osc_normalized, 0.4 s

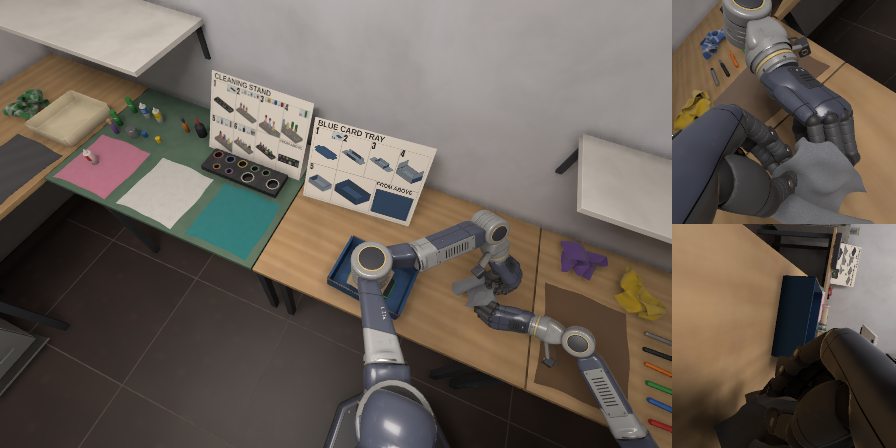R 498 -28 81, 66 43 -61, -54 84 0, 17, tips 15 31 124, 21 63 125, 4 65 125, -13 63 122, -27 64 109. L 514 -3 167, -1 0 -100, 18 98 0, 0, tips 15 -44 122, 21 -57 125, 4 -55 124, -13 -52 122, -27 -54 109. Base. Camera 61 334 1004, 48 15 -86, 37 -93 5

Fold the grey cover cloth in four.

[0.002, -0.006, -0.004, 0.000, 0.000, 0.000, 0.75, -0.001, 0.012, 0.002, 0.000, -0.009, 0.002, 0.000, -0.009, 0.001, 0.000, -0.015, 0.000, -0.001, -0.015, 0.000, 0.000, 0.000, 0.000, 0.000, 0.000, 0.000, 1.00, 0.000, 0.000, 0.000, 0.000, 0.000, 0.000, 0.000, 0.000, 0.000, 0.000, 0.000, 0.000, 0.000, 0.000, 0.000, 0.000, 0.000, 0.000]
